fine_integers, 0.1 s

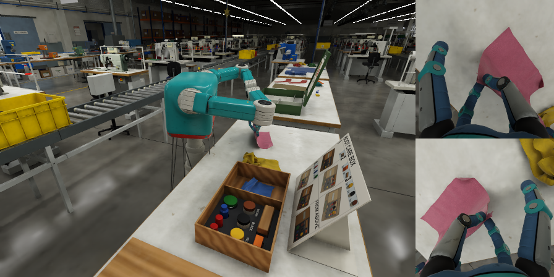R 375 -31 122, 16 1 -99, -99 -1 -16, 0, tips 0 -7 124, 75 0 122, 0 7 124, -76 0 122. L 376 196 120, 17 0 -99, 99 0 17, 0, tips 0 5 124, 75 0 122, 0 -9 124, -75 0 122. Base. Camera 220 -1206 616, -10 90 -43, 99 11 -1
37458,-3129,12160,-21415,21223,-1691,38,0,-665,12384,7466,0,12170,0,713,12402,-7567,0,12176,37552,19576,11967,21306,21397,1857,42,0,462,12397,7527,0,12173,0,-920,12398,-7536,0,12153,0,0,0

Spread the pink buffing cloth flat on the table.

38341,-3132,11036,-21394,21390,-1564,0,0,745,11551,7475,0,12162,0,-1183,11229,-7533,0,12191,38364,19585,10841,21423,21513,1704,0,0,-930,11528,7536,0,12166,0,1084,11221,-7541,0,12147,4,0,0
